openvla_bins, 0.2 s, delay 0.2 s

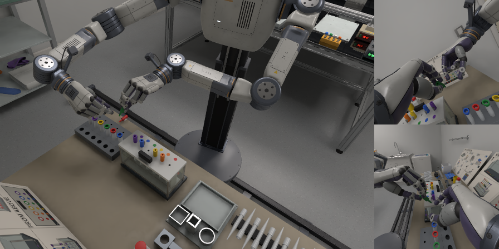R -265 -53 858, 62 40 68, 47 50 -73, 13, tips 15 27 125, 15 67 126, 6 44 73, -10 41 66, -22 39 59. L -202 -65 852, -56 80 19, 38 5 92, 4, tips 16 -37 124, 24 -56 125, 6 -56 125, -10 -43 56, -22 -42 51. Camera 1593, 9 -70 -71

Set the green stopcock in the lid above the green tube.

128 126 162 115 93 138 35 128 128 128 128 128 128 128 128 128 128 128 128 128 128 128 146 149 115 159 130 98 0 128 128 128 128 128 128 128 128 128 128 128 128 128 128 128
